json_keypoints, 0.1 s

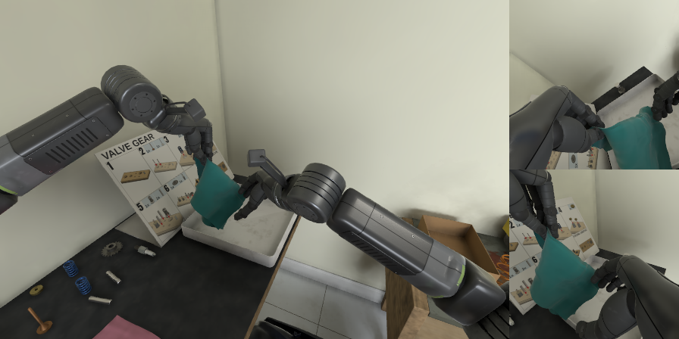R 589 115 181, 9 67 -74, 99 2 14, 61, tips 15 9 125, 21 85 125, 4 85 125, -13 85 122, -28 87 110. L 641 211 262, 17 -5 -98, -95 27 -18, 0, tips 16 -42 124, 22 -52 126, 3 -48 125, -13 -47 122, -27 -49 110. Base. Head 9 20. Camera 164 15 504, 87 14 -48, 15 -99 -2
{"right": {"points": [578.1, 34.1, 269.4, 548.8, 113.7, 175.4, 628.6, 115.5, 186.6], "thumb": [14.5, 9.1, 124.6], "index": [20.9, 84.7, 125.3], "middle": [3.8, 84.7, 125.1], "ring": [-12.7, 85.0, 121.7], "little": [-27.8, 86.9, 109.6]}, "left": {"points": [620.2, 216.6, 380.5, 631.2, 213.3, 260.6, 650.1, 207.8, 264.2], "thumb": [15.7, -42.4, 124.4], "index": [22.0, -52.1, 126.2], "middle": [3.3, -47.5, 125.4], "ring": [-12.5, -46.8, 122.0], "little": [-27.1, -48.7, 109.7]}, "base": [0.0, 0.0, 0.000], "head": [0.148, 0.351]}

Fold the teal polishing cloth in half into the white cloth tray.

{"right": {"points": [578.2, 34.0, 269.4, 548.4, 113.6, 175.4, 629.0, 115.4, 186.7], "thumb": [14.5, 8.8, 124.6], "index": [21.1, 85.1, 125.8], "middle": [3.8, 85.2, 125.2], "ring": [-12.7, 85.2, 121.7], "little": [-27.6, 86.0, 109.5]}, "left": {"points": [620.1, 216.5, 380.6, 631.1, 213.3, 260.7, 650.0, 207.8, 264.3], "thumb": [21.7, -87.1, 94.8], "index": [18.0, -23.7, 111.1], "middle": [5.0, -33.6, 117.4], "ring": [-12.5, -47.3, 122.0], "little": [-27.5, -49.1, 109.6]}, "base": [0.1, -0.1, 0.000]}
